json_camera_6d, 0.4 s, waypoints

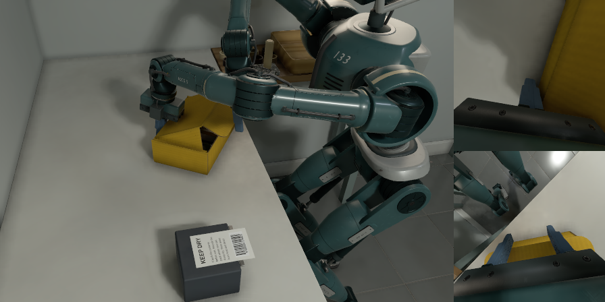R 44 -85 1071, 10 80 60, -32 59 -74, 70. L -188 -52 1151, -16 74 65, 93 33 -15, 0. Base. Camera 718, 3 -78 -62
{"right": {"position": [0.044, -0.085, 1.071], "rotation": [0.941, 0.116, -0.317, -0.321, 0.594, -0.738], "gripper": 0.070}, "left": {"position": [-0.188, -0.052, 1.151], "rotation": [0.324, -0.586, 0.743, 0.933, 0.329, -0.147], "gripper": 0.000}, "base": [0.000, 0.000, 0.000]}

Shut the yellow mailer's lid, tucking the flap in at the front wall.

{"right": {"position": [0.025, -0.077, 1.085], "rotation": [0.943, 0.128, -0.308, -0.321, 0.593, -0.738], "gripper": 0.070}, "left": {"position": [-0.188, -0.053, 1.151], "rotation": [0.325, -0.585, 0.743, 0.929, 0.344, -0.136], "gripper": 0.000}, "base": [0.000, 0.000, 0.000]}
